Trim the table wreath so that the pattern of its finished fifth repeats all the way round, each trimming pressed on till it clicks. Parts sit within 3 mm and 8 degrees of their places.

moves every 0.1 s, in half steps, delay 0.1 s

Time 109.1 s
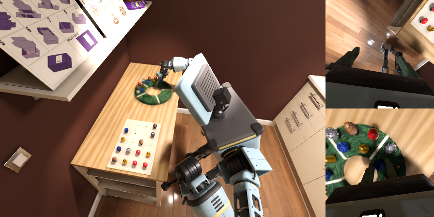C548 R504736564482594529584500554030e585666525 L526687299499600499483501599110e572658242

R498528501
R500524500
R500520500
R500522500
R498528501
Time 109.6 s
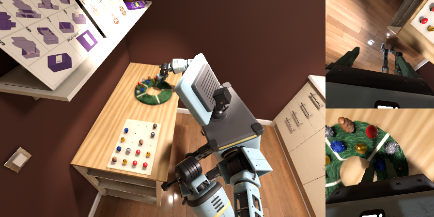C548 R504742564482593531584499554030e583666525 L527687299499600499483501599110e572658242

R497520504
hold
hold
R498506501e503508501
R499496498
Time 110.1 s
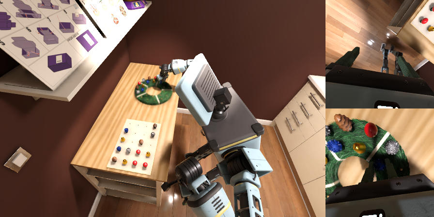C548 R504744564482593531584499554030e583667526 L527687298499600499483501599110e572658242

R499494498
hold
hold
R499494498500500500512
hold
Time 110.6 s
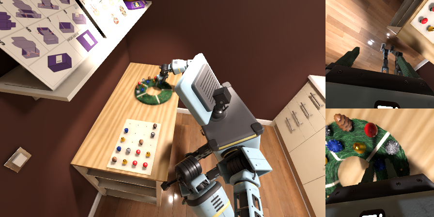C548 R504744564482594530584499554032e583667526 L526687299499600499483501599110e572658242

hold
hold
hold
R501500502
R501486502
R500462500
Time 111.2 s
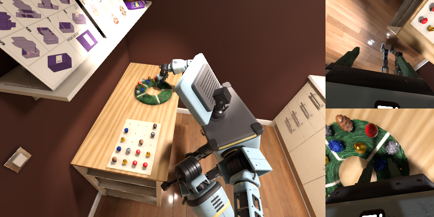C548 R504743564482594530584499554042e583667526 L526687299499600499483501599110e572658242

R499444494500498500513
R497436481500496500500
R495444458500490500500
R490462429499482498500e516494497
R486480409499476498500e513500498
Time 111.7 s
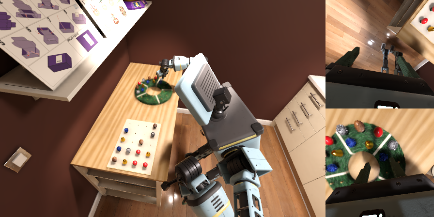C548 R503728558480593530581499558055e587664525 L526687299499600499483501599110e572658242

R483492397499474498500e506500499
R485498392499474498500e500498500
R485502387499472498500e489502501
R485500387497472499500e483504502
R486500389496472497500e479508503
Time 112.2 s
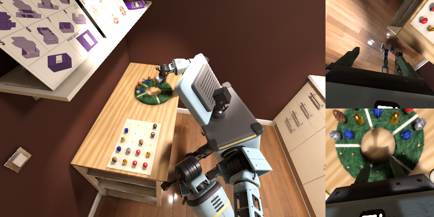C548 R499727529475594524564498576055e588664525 L526687299499600499483501599110e572658242

R487500388498470496500e473508504
R488500390499470498500e464516504
R488500390499472498500
R490500389499472498500
R492500388499472498500
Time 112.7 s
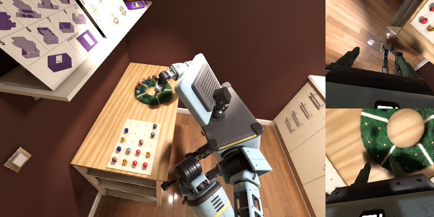C548 R496727499472595515542497591055e580667526 L527687299499600499483501599110e572658242

R492500388497472499500
R494500387496472497500
R495500389498472496500
R494500387499472498500
R495500386499470498500
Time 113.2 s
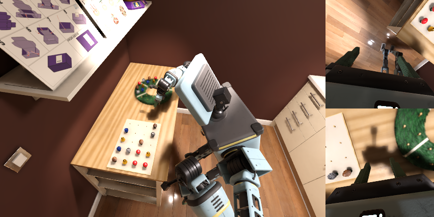C548 R494727468471596506517498599055e561675525 L527687299499600499483501599110e572658242

R496502388499472498500
R498506387499472498500e396540451
R498514392499472498500
R498524401499474498500
R500534422499480498500
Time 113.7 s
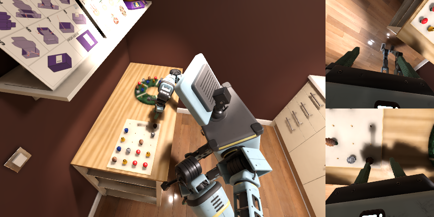C548 R493729438472596498490499600055e534687513 L526687299499600499483501599110e572658242

R499540453500488500500
R501532479
R501516493498498501500
hold
hold
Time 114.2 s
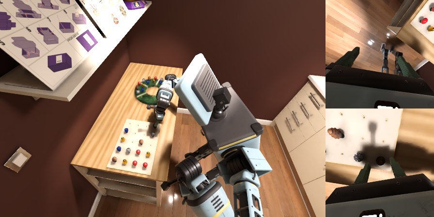C548 R493736429473596495483500598055e525694505 L526687299499600499483501599110e572658242

hold
R500518500
R500536500
R501548502
R500550500
R500540500
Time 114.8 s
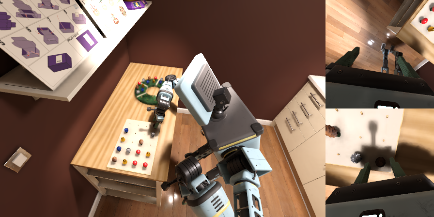C548 R493743429473596495482500598055e526696506 L526687299499600499483501599110e572658242

R500524500500500500460
R500512500500500500460
R500506500500500500460
R500502500500500500460
R500502500500500500490
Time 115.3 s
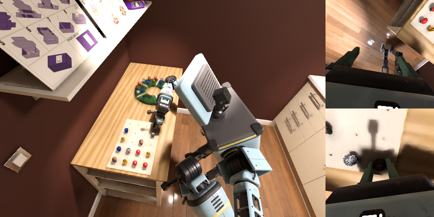C548 R493749429473596495483500598031e527699506 L526687299499600499483501599110e572658242

R500502500500500500490
R500496500500500500490
R500476500
R498448501
R500424509500502500500
R502410521500506500500e502454513
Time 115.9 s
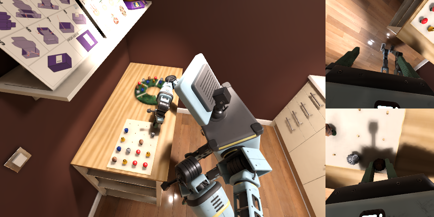C548 R493744429473596495483500598030e526697506 L526687299499600499483501599110e572658242

R503420543499512498500e521452525
R502442564499516498500e545458538
R502470586500522500500e572462551
R503488601500528500500
R505498609500530500500
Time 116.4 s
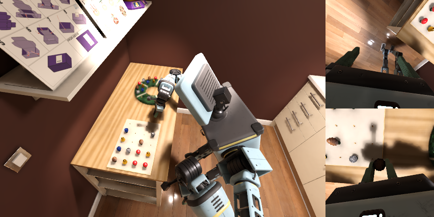C548 R494726443473596498495500600030e536685515 L526687299499600499483501599110e572657242

R506500613500530500500
R509500614500530500500
R511500613500530500500
R513500612500530500500
R513500612500530500500e586468507
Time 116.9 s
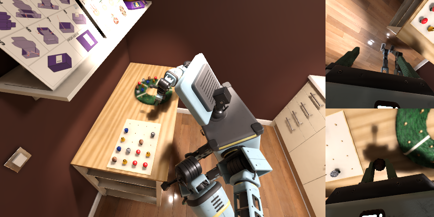C548 R495726473473596506523500597030e563673525 L527687299499600499483501599110e572658242

R516502610500530500500
R518502609500530500500
R522500609500530500500
R523500611500530500500e556482492
R527502609502530499500
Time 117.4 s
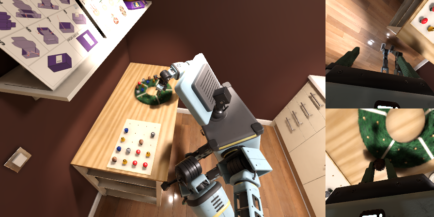C548 R500726503476596513549500587030e584665525 L526687299499600499483501599110e572658242

R529500608502530499500
R531500608500530500500
R532502607500530500500e528494493
R535500608500530500500e524500495
R536500605500530500500e518498496
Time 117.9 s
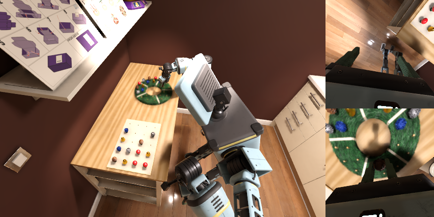C548 R508726533481596519571500570030e595661523 L526687299499600499483501599110e572658242

R538502604500530500500e510498497
R536506600502528499500e502500499
R532520587502524499500e496504502
R526534567500520500500e493508504
R515544539500512500500e491510504
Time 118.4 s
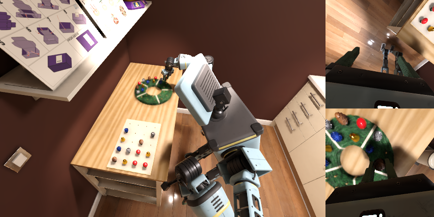C548 R518728560487596524587500549030e597662523 L527687299499600499483501599110e572658242

R507544519
R501526506502502499500
hold
R499500498
hold
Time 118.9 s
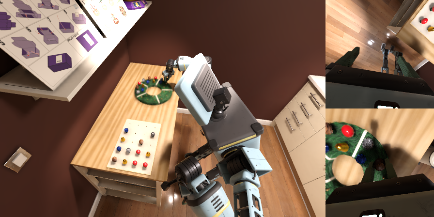C548 R520736566488596525590499544030e595663523 L526687299499600499483501599110e572658242

R500502500
R500514500502500499500
R497526499504500500500
R497526499
R500522500
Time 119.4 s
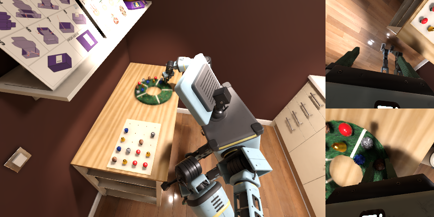C548 R519739566488596527590499544030e594663524 L526687299499600499483501599110e572658242

R500522500
R500524500
R498522501
R498518501
R498518501
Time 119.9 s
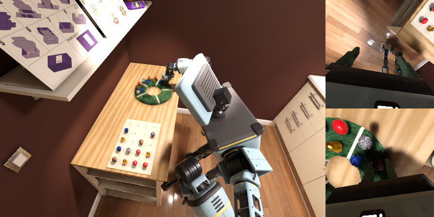C548 R520743566488595527590499544030e593664524 L527687298499600499483501599110e572658242

hold
R497508499
R499498498e503508501
R499496498e503508501
Re498502501
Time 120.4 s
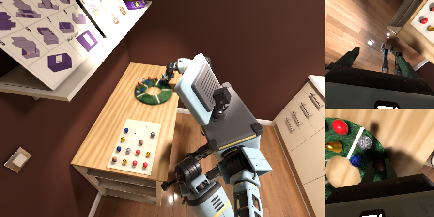C548 R520743566488596527590499544030e594664524 L526687299499600499483501599110e572658242

hold
hold
R497494499501500497513
R497496499
hold
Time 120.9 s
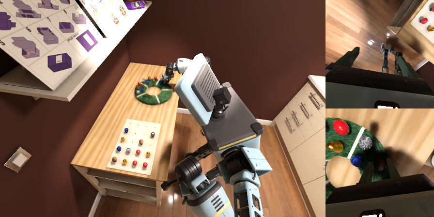C548 R519742566489596527590498544043e593665524 L527687299499600499483501599110e572658242

hold
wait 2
R500494500
R500474500
R501450497500498500513
R496436487501496502500
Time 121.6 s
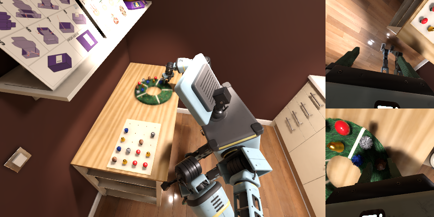C548 R519740566489596527590498544043e593664524 L526687299499600499483501599110e572658242

R487438473499494503500
R473454449500488500500e504496498
R461472425500482500500e498502501
R451488408500478500500e487504504
R450496402500476500500e480504505
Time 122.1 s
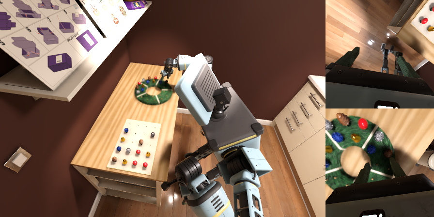C548 R514727555486595526585499552056e596662523 L527687299499600499483501599110e572658242

R449500400500474500500e468508507
R446500399499474503500e466512508
R446498399499476503500e455516509
R447498397500476500500
R448500399500474500500
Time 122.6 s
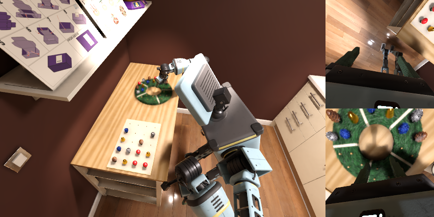C548 R500726528479595522571499570056e587664525 L527687299499600499483501599110e572658242

R447500401501474502500
R446498399501474502500
R448500399498476501500
R448500399498476501500
R448500399501474502500
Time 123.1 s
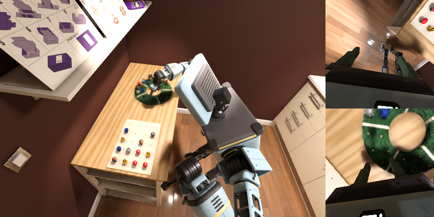C548 R486726500474595516553500585056e569671526 L527687299499600499483501599110e572658242

R448500399501474502500
R446498399501476502500
R446498399501476502500e407536465
R447498397500474500500e407532456
R447498397501474502500
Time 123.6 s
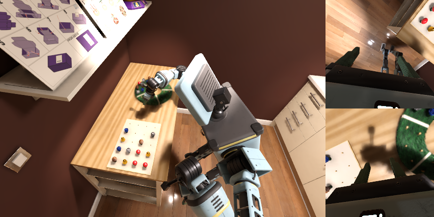C548 R472727472470595510532500595056e544683519 L526687299499600499483501599110e572658242

R448500399499474503500
R447500401499476503500
R448498399500476500500
R448500399501474502500
R448500399501474502500
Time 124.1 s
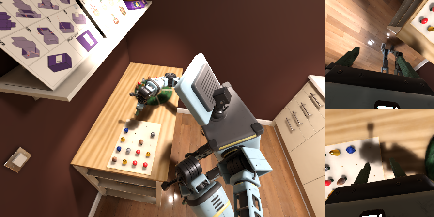C548 R457727445468595503509500600056e521690503 L527687299499600499483501599110e572658242

R448498399501476502500
R448500399499476503500
R448504399499474503500
R451510399501476502500
R452520408499478503500
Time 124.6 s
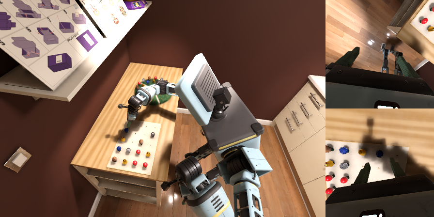C548 R443727417467594495485500599056e505692481 L526687299499600499483501599110e572658242

R459534420499480503500
R472544447498486501500
R485542474500492500500
R495528494
hold
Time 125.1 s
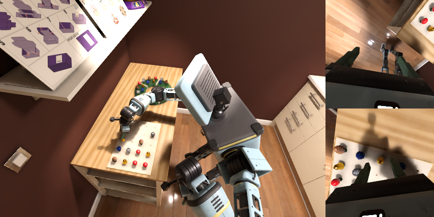C548 R434736399468594490470500595056e499695464 L526687299499600499483501599110e572658242

R500500500
hold
R500504500
R502522499
R502540499
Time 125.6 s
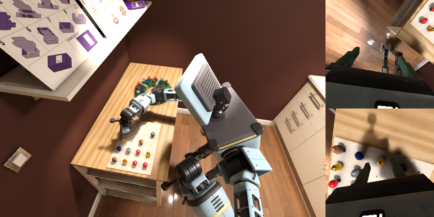C548 R434738399468594490470500595056e499695464 L526687299499600499483501599110e572658242

R503554501
R500558500
R500546500
R500530500498500501460
R500514500498500501460
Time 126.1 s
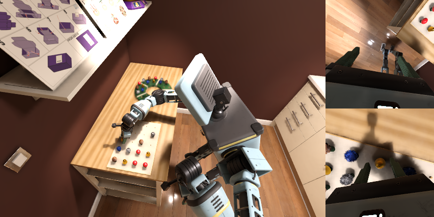C548 R435751399468594490470500595054e500701464 L526687299499600499483501599110e572658242

R500506500500500500460
R500502500500500500467
hold
hold
R500496500
R500476500
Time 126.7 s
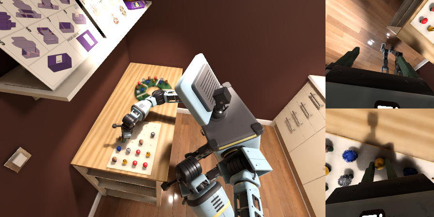C548 R435752399468594489470500595030e501702464 L527687299499600499483501599110e572658242

R501448502
R504424507500502500500
R508412516502504499500
R518418531502508499500
R526436549500512500500
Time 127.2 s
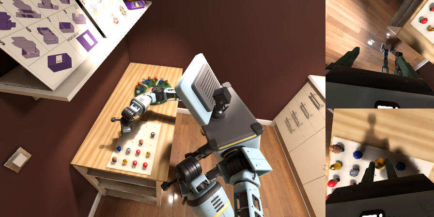C548 R436735401467594491472500596030e500695466 L526687299499600499483501599110e572658242

R535462572500518500500
R544484585499522498500
R549496594499524498500
R549502596500524500500
R550502598500524500500
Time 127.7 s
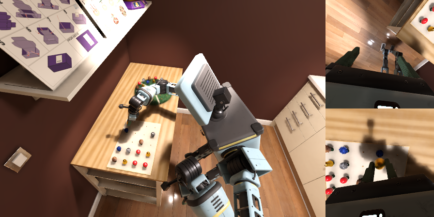C548 R447727423466594496490500600030e506692484 L526687299499600499483501599110e572658242

R550502598499524498500
R550502598501524497500
R550502598502524499500
R550500598500524500500
R552502597499526498500
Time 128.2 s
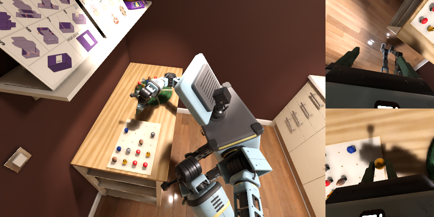C548 R460727449466594504513500599030e523690505 L526687299499600499483501599110e572658242

R550502598499526498500
R550502598500524500500
R550500598500524500500
R553500599500524500500
R552502597499524498500
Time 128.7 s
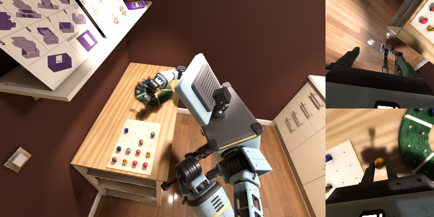C548 R474728476468594512535500594030e546682520 L526687299499600499483501599110e572658242

R550502598499526498500
R550502598500526500500
R550500598500524500500e585464510
R552500597500524500500e582468504
R550500598500524500500
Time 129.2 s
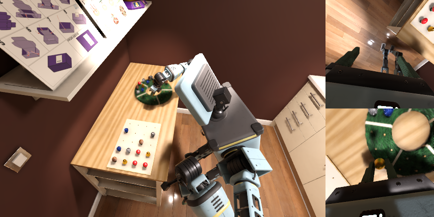C548 R488728502472594519556500583030e570671526 L527687299499600499483501599110e572658242

R551502600501526497500
R550500598502526499500
R552502597500524500500
R552502597500524500500
R550502598500524500500e542490490
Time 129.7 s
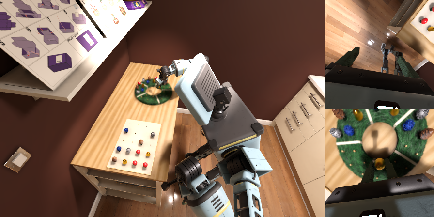C548 R502728529477594525573500568030e588662524 L526687299499600499483501599110e572657242

R548506592500524500500e534496492
R541520578500520500500e520498495
R532534560500516500500e508500498
R519544538502510499500e498504501
R509542518
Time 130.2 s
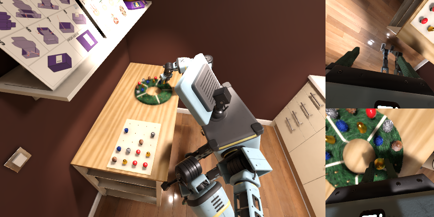C548 R513733550482594529585500553030e596661523 L527687299499600499483501599110e572658242

R502526504500500500500
R500508500
hold
R500500500
R500502500
R499514498502500499500
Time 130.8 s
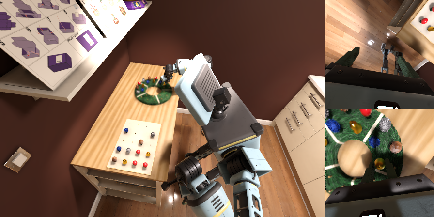C548 R513737551482594529585500553030e595661523 L526687299499600499483501599110e572658242

R501524497504500498500
R501526497504500498500
R499522498
R497522499
R500522500
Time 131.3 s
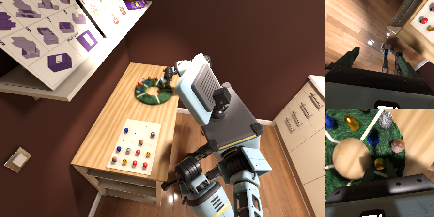C548 R513743551483593531585498553030e593662523 L527687299499600499483501599110e572658242

R498528501
R496522502
R498516501
R498514501
R497504499
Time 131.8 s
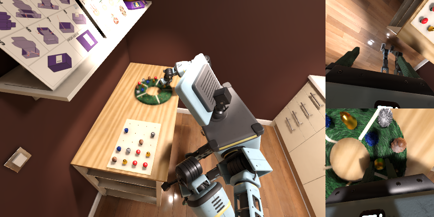C548 R513745551482593531585499553030e592662524 L527687298499600499483501599110e572658242

R499494498499500498500e504504500
R499492498
hold
R499490498
hold
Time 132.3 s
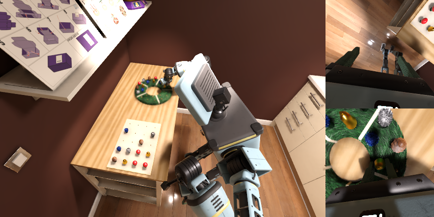C548 R513745551483594530585498553030e592663524 L526687299499600499483501599110e572658242

hold
R499492498500500500513
hold
hold
R502502499502500499500
